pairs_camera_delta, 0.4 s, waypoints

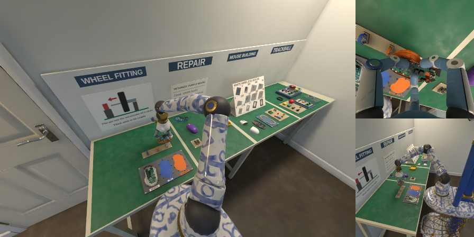R -92 126 823, -1 75 66, 90 -29 34, 27, tips 0 -21 131, 19 9 132, -20 11 132. Base. Camera 1563, 0 -76 -66

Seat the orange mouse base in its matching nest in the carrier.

position x=+31 y=+34 z=-40 rotation rx=+0.0 ry=-22.7 rz=-19.7 grip=-15 thumb thumb_x=+0 thumb_y=+1 thumb_z=-1 index index_x=-5 index_y=-1 index_z=-2 middle middle_x=+6 middle_y=-2 middle_z=-3 | base forward=+0 left=+0 turn_left=+0.0
